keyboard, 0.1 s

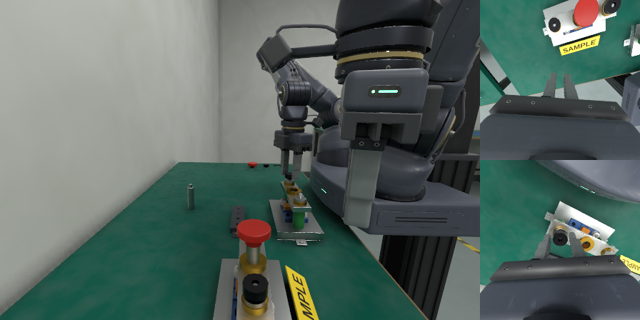R 150 193 646, 0 100 0, 48 0 -87, 37. L 115 97 208, 0 100 0, 37 0 93, 15. Base. Camera 314, 0 23 97, 100 -1 0

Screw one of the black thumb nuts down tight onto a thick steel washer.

R> f1 q11
